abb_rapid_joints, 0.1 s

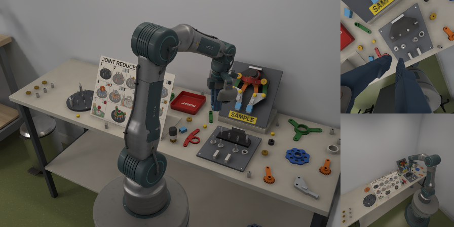R joints 0 9 112 2 61 -145, 466 8 1054, -4 4 -100, -59 -81 -1, 15. Torso joints 143. Base. Camera -535 -681 1911, 59 56 -59, 66 -75 -5
MoveAbsJ [0.1,9.1,112.4,2.4,60.7,-145.4], vmax, fine, tool0;
g_MoveTo 14.9;
Set_torso [143.4];
Set_base [0.0,0.0,0.0];

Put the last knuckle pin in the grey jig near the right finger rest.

MoveAbsJ [1.8,10.0,104.5,3.2,68.6,-141.2], vmax, fine, tool0;
g_MoveTo 16.4;
